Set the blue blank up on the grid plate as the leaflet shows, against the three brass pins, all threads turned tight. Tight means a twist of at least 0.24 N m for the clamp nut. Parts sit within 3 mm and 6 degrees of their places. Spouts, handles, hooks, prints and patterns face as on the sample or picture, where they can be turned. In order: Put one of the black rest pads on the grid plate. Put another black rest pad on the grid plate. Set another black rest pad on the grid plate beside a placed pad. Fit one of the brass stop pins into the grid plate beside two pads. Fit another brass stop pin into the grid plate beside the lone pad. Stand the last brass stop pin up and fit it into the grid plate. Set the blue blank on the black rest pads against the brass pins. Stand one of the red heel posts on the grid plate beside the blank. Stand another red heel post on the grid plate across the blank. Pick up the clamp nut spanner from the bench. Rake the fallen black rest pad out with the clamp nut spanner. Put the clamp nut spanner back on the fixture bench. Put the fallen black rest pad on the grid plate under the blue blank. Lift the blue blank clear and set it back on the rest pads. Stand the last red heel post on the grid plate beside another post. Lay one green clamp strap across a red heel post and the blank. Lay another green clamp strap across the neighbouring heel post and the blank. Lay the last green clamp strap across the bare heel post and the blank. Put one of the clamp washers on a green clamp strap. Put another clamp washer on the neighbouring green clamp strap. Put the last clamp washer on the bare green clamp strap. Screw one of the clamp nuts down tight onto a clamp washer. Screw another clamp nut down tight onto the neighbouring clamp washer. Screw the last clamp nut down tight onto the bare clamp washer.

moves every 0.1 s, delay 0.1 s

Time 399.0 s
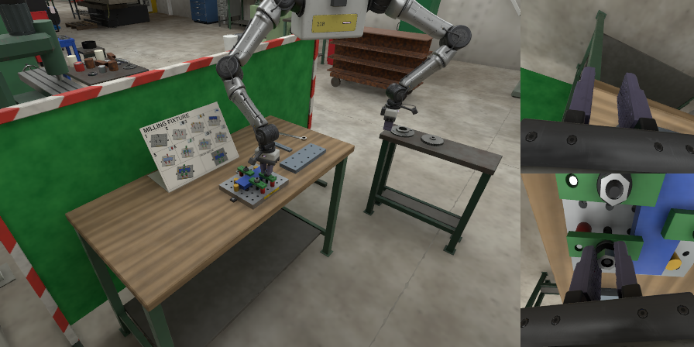C534 R506690534500600499412501548018e467596589 L659674606500600500455500411028e717573623

R500501500500542500500
R500501500500552499500
R500501500500557499500
R500501500500558499500
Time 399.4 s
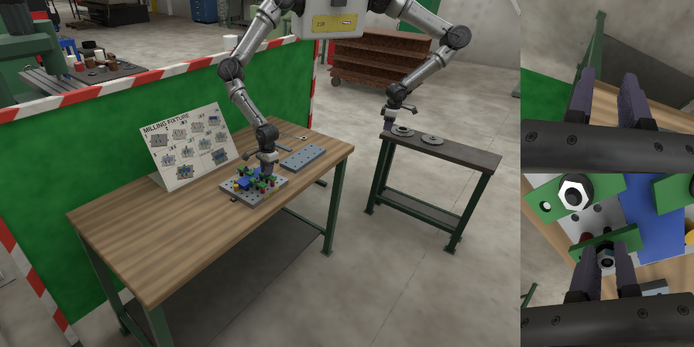C534 R506690535500600499460501592018e469600593 L659674606500600500455500411028e717573623

R500501500500559499500
R500501500500559499500
R500501500500558499500
R500501500500558499500
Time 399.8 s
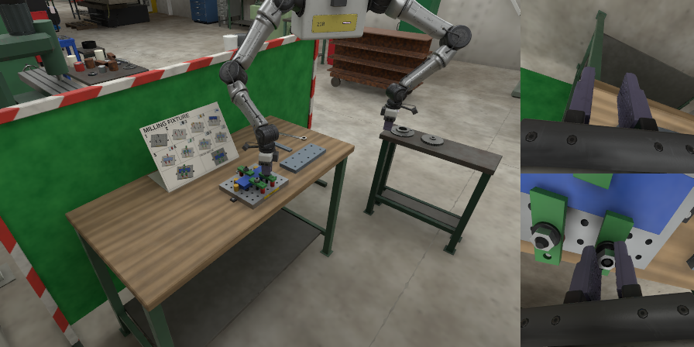C534 R506690535500600499544501590018e471605598 L659674606500600500455500411028e717573623

R500501500500559499500
R500501500500559499500
R500501500500558499500
R500501500500558499500
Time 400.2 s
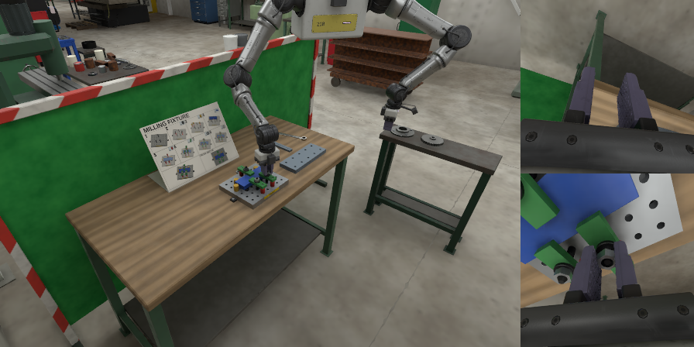C534 R506690535500600499597500525018e476611604 L659674606500600500455500411028e717573623

R500501500500558499500
R500501500500559499500
R500501500500559499500
R500500500500559499500
